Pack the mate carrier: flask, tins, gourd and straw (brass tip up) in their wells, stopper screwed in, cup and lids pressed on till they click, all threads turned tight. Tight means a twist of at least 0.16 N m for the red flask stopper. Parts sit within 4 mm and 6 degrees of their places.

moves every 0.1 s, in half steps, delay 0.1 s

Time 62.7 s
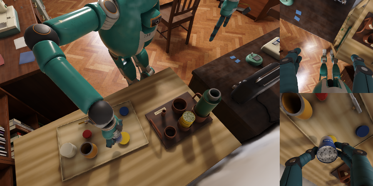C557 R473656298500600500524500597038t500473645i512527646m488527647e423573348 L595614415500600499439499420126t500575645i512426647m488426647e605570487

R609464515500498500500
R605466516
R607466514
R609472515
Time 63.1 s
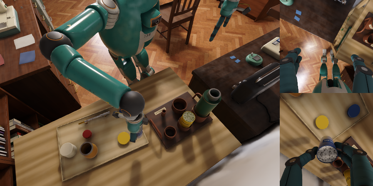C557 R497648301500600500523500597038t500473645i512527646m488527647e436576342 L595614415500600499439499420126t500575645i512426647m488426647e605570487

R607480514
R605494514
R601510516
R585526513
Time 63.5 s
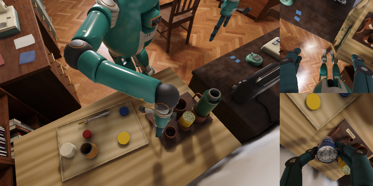C557 R518646304500600500523500597038t500473645i512527646m488527647e450580339 L595614415500600499439499420126t500575645i512426647m488426647e605570487

R563536509
R540534505e538514501
R520528504
R508514501
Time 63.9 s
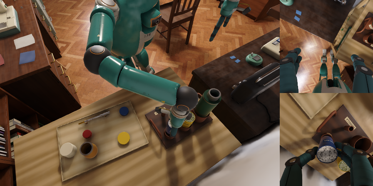C557 R530653305500600500523500597038t500473645i512527646m488527647e463585338 L595614415500600499439499420126t500575645i512426647m488426647e605570487

hold
R500498500
hold
hold
R500504500
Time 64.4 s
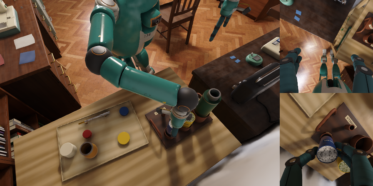C557 R531654306500600500523500597038t500473645i512527646m488527647e464586338 L595614415500600499439499420126t500575645i512426647m488426647e605570488

R498510500500500498500
R498516500
R498520500500502498500
R500524500
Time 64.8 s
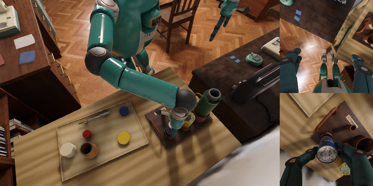C557 R530658305501600500524500597038t500473645i512527646m488527647e464587338 L595614415500600499439499420126t500575645i512426647m488426647e605570488

R502524500500500498500
R500528500
R500534500
R500532500
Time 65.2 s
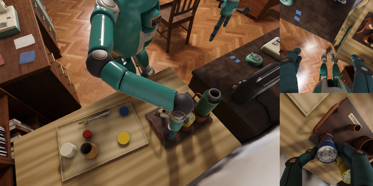C557 R530663305502600500524499597038t500473645i512527646m488527647e464589338 L595614415500600499439499420126t500575645i512426647m488426647e605570488

R500526500
R500516500
R500508500
hold
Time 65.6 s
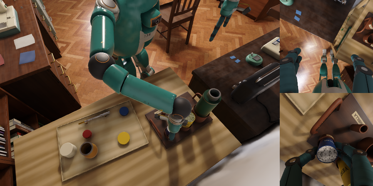C557 R530669305502600500523500597038t500473645i512527646m488527647e465592338 L595614415500600499439499420126t500575645i512426647m488426647e605570488

hold
R500500502
hold
R500500500t500509498i500492499m500492498
Rt500503499i500497499m500497499
Rt500499500i500501500m500501500
Rt500498500i500502500m500502500
Rt500497500i500503500m500503500
Rt500496500i500504500m500504500
Rt500495500i500505500m500505500
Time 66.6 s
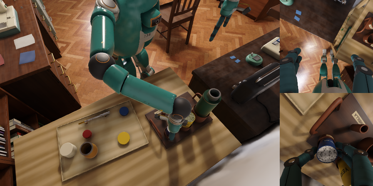C557 R531669306502600500523500597045t500468645i512531647m488531647e465593338 L595614415500600499439499420126t500575645i512426647m488426647e605570488

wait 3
Rt500499500
hold
hold
R500490500
R498478500
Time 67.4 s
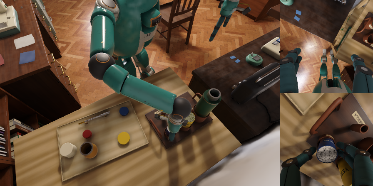C557 R530669306502600500523500597053t500464645i512534646m488534647e464592338 L595614415500600499439499420126t500575645i512426647m488426647e605570487

R498458500
R494442500t500496500i500504500m500504500e490466499
R480432494t500489500i500511500m500511500
R459436491500502500500t500490500
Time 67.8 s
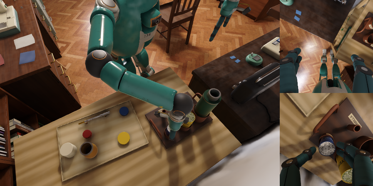C557 R529658305502600500524500597057t500462645i512536647m488536647e461586338 L595614415500600499439499420126t500575645i512426647m488426647e605570488

R429452484500504502500
R405468479502504502500
R390484475502506500500
R382494475500506500500
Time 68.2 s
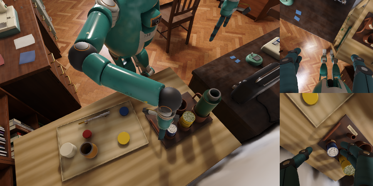C557 R515649302501600500526500597073t500454645i512545647m488544647e450581339 L595614415500600499439499420126t500575645i512426647m488426647e605570488

R380500475500506500500
R380500473500506502500
R378502472500506502500
R378502472500506500500
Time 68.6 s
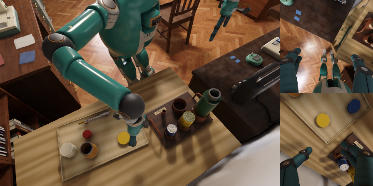C557 R485648296501600500531500595074t500454645i512545646m488545647e428575345 L595614415500600499439499420126t500575645i512426647m488426647e605570488

R378502472500506500500
R378502472500508502500
R382506473500508502500
R386512473500506502500
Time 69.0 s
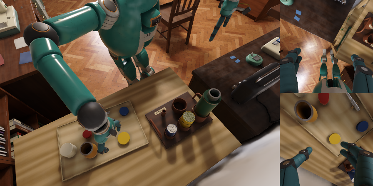C557 R458649290501600500536500593074t500454645i512545646m488545647e418570351 L595614415500600499439499420126t500575645i512426647m488426647e605570488

R399520478500504500500
R419526482500504500500
R443526488
R468522494500502502500
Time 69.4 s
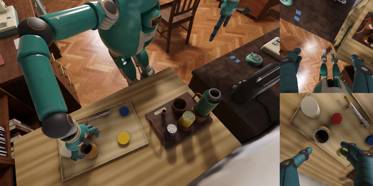C557 R437653286500600500539500592074t500454645i512545646m488545647e416570353 L595614415500600499439499420126t500575645i512426647m488426647e605570488

R486512497
hold
hold
hold
hold
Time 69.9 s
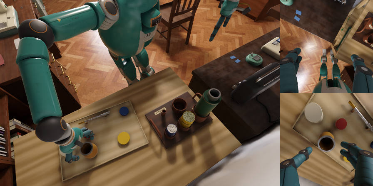C557 R434656285500600500540500592074t500454645i512545646m488545647e416570353 L595614415500600499439499420126t500575645i512426647m488426647e605570488

R500506498t500503500i500498500m500498500
R500516500t500507500i500495500m500495500
R498530500t500503500i500498500m500498500
R498538500t500499500
R500542500i500501500m500501500
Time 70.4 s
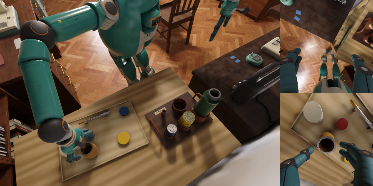C557 R434660285500600500540500592067t500458645i512542646m488542647e417572351 L595614415500600499439499420126t500575645i512426647m488426647e605570488

R500540500t500501500i500499500m500499500
R500528500t500505500i500497500m500497500
R500514500t500502500i500498500m500498500
R500506500t500504500i500496500m500496500
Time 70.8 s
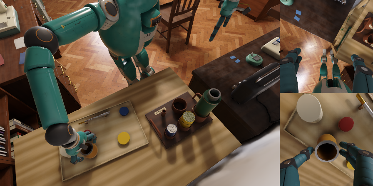C557 R434667285500600500540500592064t500459645i512541646m488541647e418575350 L595614415500600499439499420126t500575645i512426647m488426647e605570488

Rt500499500i500499500m500499500
hold
Rt500505500i500495500m500495500
Rt500505500
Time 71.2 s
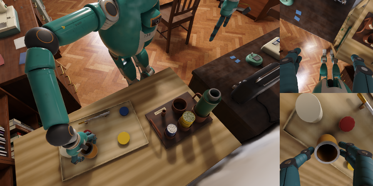C557 R434668285500600500540500592063t500460645i512539647m488539647e418575350 L595614415500600499439499420126t500575645i512426647m488426647e605570488

Rt500505500i500495500m500495500
Rt500505500i500495500m500495500
Rt500505500i500495500m500495500
Rt500502500i500495500m500499500
Rt500503499i500498499m500498499
Rt500508498i500495499m500494499
Rt500513497i500492498m500490498
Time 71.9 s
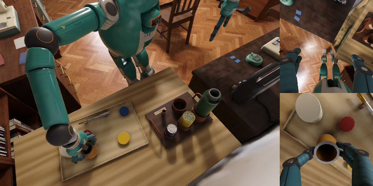C557 R434668285500600500540500592048t500467645i512532646m488533646e418575350 L595614415500600499439499420126t500575645i512426647m488426647e605570488

Ri500491498
R500494500t500513497i500490498m500489498
R500482500
R500472500
R500466500
R500472500
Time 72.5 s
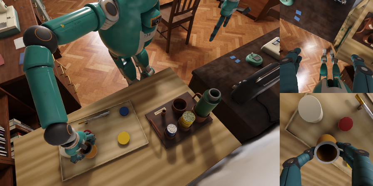C557 R434664285500600500540500592048t500467645i512531646m488533646e417573351 L595614415500600499439499420126t500575645i512426647m488426647e605570488

R502486500
hold
hold
hold
